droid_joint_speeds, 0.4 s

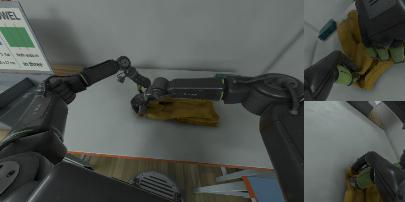R joints 97 3 -104 92 -93 41 -165, 396 173 17, 0 -2 -100, 22 98 -2, 17, tips 14 27 125, 21 59 126, 4 59 125, -13 56 122, -27 61 109. L joints 78 46 -78 79 111 -68 -55, 530 188 18, 0 -2 -100, -14 99 -2, 3, tips 15 -36 125, 22 -52 126, 4 -56 125, -13 -55 122, -28 -57 109. Torso joints 291. Base. Camera 98 22 459, 66 18 -73, 27 -96 0

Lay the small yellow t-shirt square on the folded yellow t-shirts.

[0.00, 0.00, 0.00, 0.00, 0.00, 0.00, 0.00, 1.00, 0.001, 0.017, 0.000, 0.000, -0.018, 0.000, 0.000, -0.015, 0.000, 0.001, -0.013, -0.001, 0.000, -0.012, 0.000, 0.00, 0.00, 0.00, 0.00, 0.00, 0.00, 0.00, 1.00, 0.000, -0.009, 0.000, -0.001, 0.005, 0.000, 0.000, 0.015, 0.001, 0.000, 0.015, 0.000, 0.001, 0.014, 0.000, 0.000, 0.000, 0.000, 0.000]
